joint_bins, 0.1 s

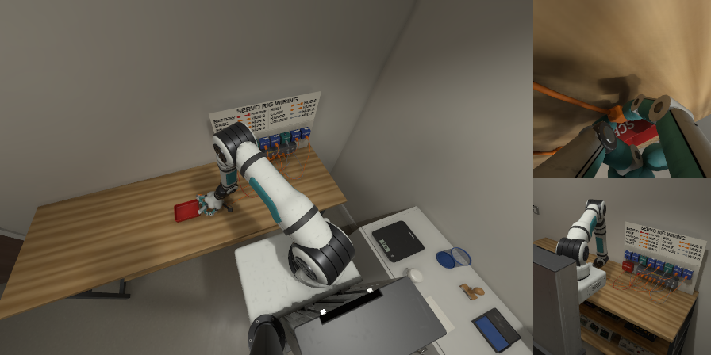R joints -22 66 99 -83 -37 23, 517 347 19, 4 65 -76, 5 75 66, 35, tips 0 28 100, 12 -2 145, 16 19 107, -16 18 107, -14 -3 146. Torso joints 875. Camera 11 165 949, 53 -19 -83, -33 -95 0

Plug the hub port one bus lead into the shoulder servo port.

128 122 133 126 128 130 57 128 128 128 128 128 128 128 128 128 128 128 128 128 128 128 128
